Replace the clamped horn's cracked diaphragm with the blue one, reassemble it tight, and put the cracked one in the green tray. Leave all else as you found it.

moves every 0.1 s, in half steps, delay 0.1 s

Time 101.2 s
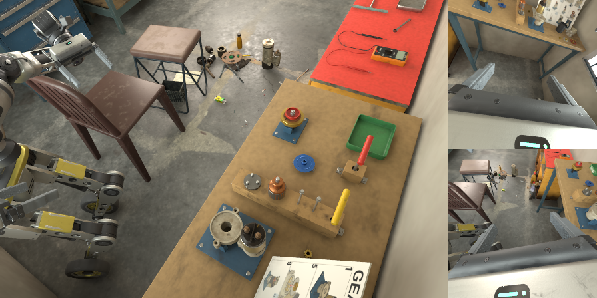C555 R383633321540558571592475469110e333659250 L385638421563551442438487422110e325665492

hold
B503500500
B512500500
B524500500
B536500500
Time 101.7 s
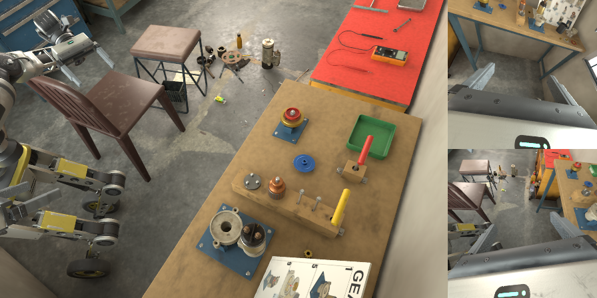C555 R386633321540558571592475469110e335659250 L388638421563551442438487422110e327665492

B546500501
B554500501
B559500500
B563500500
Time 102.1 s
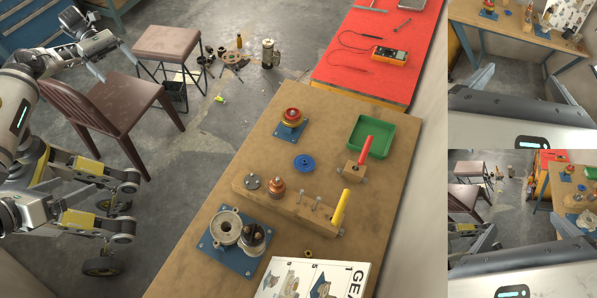C555 R408633323540558571592475469110e354659252 L409638423563551442439487422110e346665494

B564500501
B563500501
B560500500
B555500500
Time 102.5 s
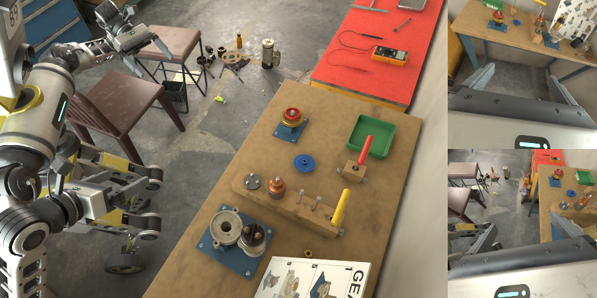C555 R436633326540558571592475469110e382659255 L437638426563551442439487422110e373665497

B547500501
B537500501
B527500500
B515500500
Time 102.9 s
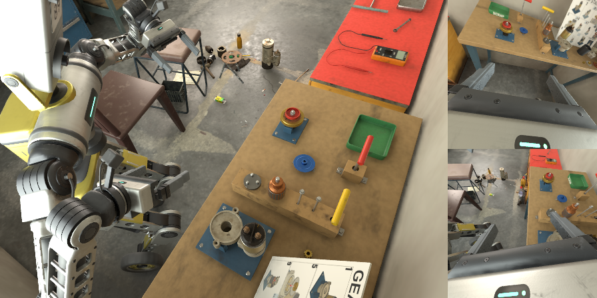C555 R456633328540558571592475469110e403659257 L457638428563551442439487422110e395665499

B506500498
B504500490
B509500476
B516500462
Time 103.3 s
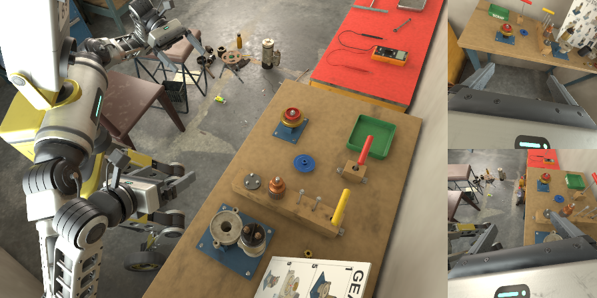C555 R458633327541558570591475467110e406659257 L461638427562551441437487423110e401665499

B522499450
R500500498 L502500498 B526498441
B529498434
B531498429
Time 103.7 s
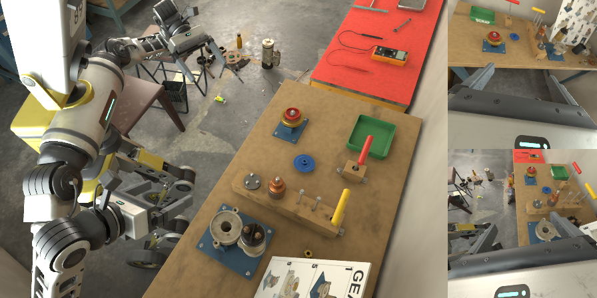C555 R458633314552558563585475453110e397659254 L478638412552551431426487434110e426665494

B532498426
B531498427
B529498432
B526499438
